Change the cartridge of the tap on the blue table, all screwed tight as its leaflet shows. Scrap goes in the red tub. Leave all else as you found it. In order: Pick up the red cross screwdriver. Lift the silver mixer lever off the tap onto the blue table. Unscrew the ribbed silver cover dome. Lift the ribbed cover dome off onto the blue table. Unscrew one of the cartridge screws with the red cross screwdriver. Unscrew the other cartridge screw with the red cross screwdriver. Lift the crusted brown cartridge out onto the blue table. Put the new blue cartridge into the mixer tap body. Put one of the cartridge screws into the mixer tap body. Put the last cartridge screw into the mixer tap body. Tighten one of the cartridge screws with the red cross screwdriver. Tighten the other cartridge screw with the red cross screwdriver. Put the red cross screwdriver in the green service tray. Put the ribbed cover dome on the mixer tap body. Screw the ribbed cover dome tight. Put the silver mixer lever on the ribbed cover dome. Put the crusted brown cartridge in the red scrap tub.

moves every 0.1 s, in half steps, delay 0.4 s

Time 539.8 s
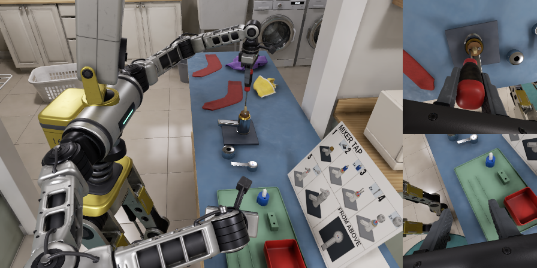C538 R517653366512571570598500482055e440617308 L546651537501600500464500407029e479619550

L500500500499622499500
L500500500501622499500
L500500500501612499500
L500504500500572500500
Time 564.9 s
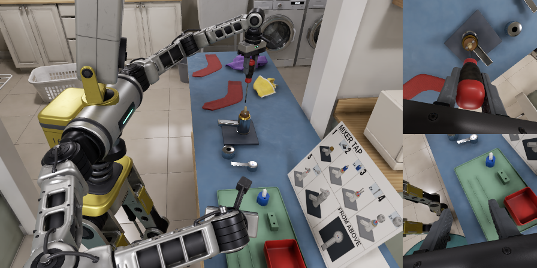C538 R517653366512571570598500482055e440616308 L546639534499600501420499440029e483614546

L500502494499608499500
L500504494499608499500e500498500
L500506494499608499500
L500508497499606499500
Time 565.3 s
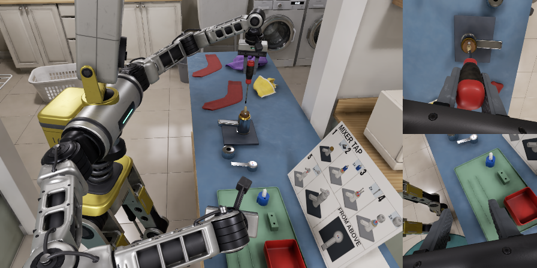C538 R517653366512571570598500482055e440616308 L546639532499600500403499525029e483614546

L500516497500586500500
L500524497500562500500
L500528497499534501500
L499526499
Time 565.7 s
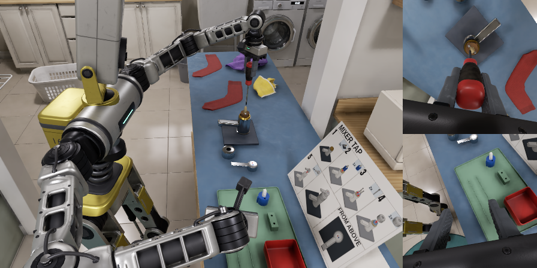C538 R517653366512571570598500482055e440616308 L547640531499600500450500586029e483614546

L499516499500502500500
L500506500
hold
hold
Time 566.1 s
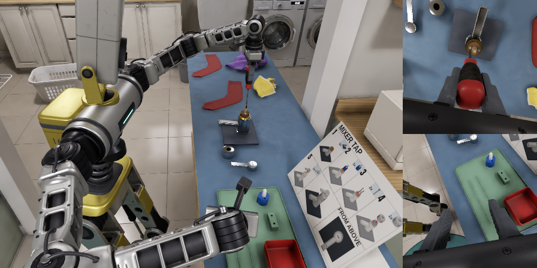C538 R517653366512571570598500482055e440616308 L547645530499600500495500600029e482616547

L500506500500502500500
L500514500500506500500
L500516500
L500516500
L500516500500502500500
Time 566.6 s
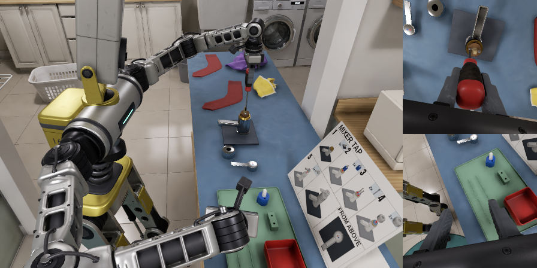C538 R517653366512571570598500482055e440616308 L547647530499600500496500600029e482617547

L499516501500494500500e491498505
L499510501500452500500
L500506500500408500500
L500506500500386503500
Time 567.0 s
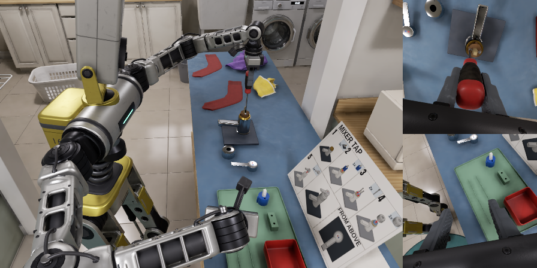C538 R517653366512571570598500482055e440616308 L547650530498600500499500600029e481618548

L500506500499382501500
L500506500499382501500
L500506500499382501500e499498501
L501506499499382501500
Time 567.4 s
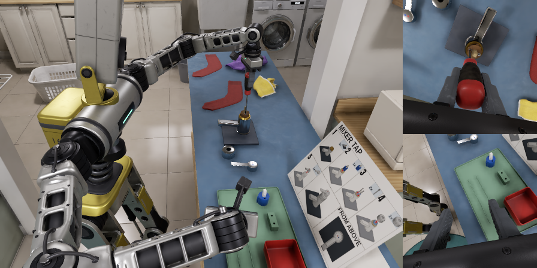C538 R516653366512571570598500482055e440616308 L546652530500600500467500594029e480618549

L501506499499382501500
L500506500499382501500
L500506500499382501500
L500506500499382501500e496494501
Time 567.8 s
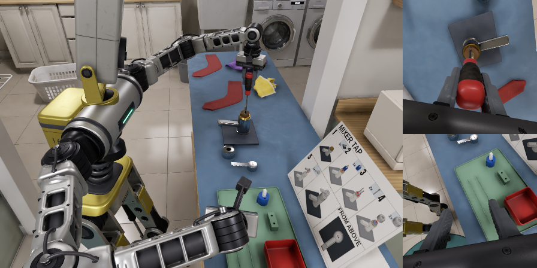C538 R516653366512571570598500482055e440616308 L547652530500600499407501537029e480618549

L501506499499382501500
L501506499497380500500
L501506499497382500500
L500506500497382500500
